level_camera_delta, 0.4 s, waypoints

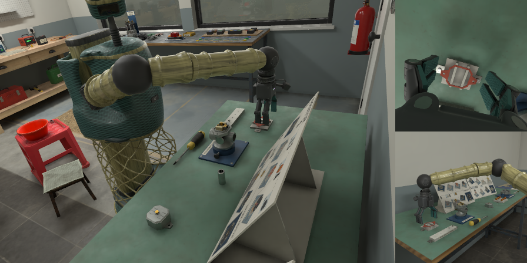R 209 528 945, 0 100 0, -49 0 -87, 98. Camera 574, -7 51 86, 99 13 0

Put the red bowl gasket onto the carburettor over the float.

R496521500
